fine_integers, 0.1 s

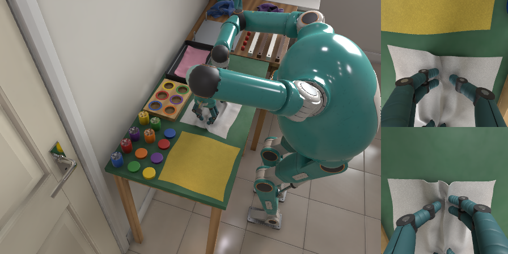R 383 -5 18, -8 1 -100, -99 7 8, 13, tips 0 -15 145, 12 15 147, -12 15 146. L 405 140 18, -7 0 -100, 99 -8 -7, 19, tips 0 18 145, 12 -19 147, -12 -18 147. Base. Camera 181 1010 1009, 21 -62 -76, -94 -33 1
38263,-547,1754,21116,-22548,-884,1274,0,-1487,14500,1151,1536,14679,-1152,1458,14645,40462,14012,1773,-22721,-21062,811,1880,0,1763,14487,1152,-1869,14659,-1151,-1785,14671,0,0,0

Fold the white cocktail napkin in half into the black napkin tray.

38165,-585,1500,21098,-22517,-908,1563,0,-1848,14706,1152,1469,14659,-1151,1456,14652,40298,14054,1456,-22686,-21026,881,1751,0,1446,14582,1151,-1742,14702,-1152,-1840,14659,-10,0,0
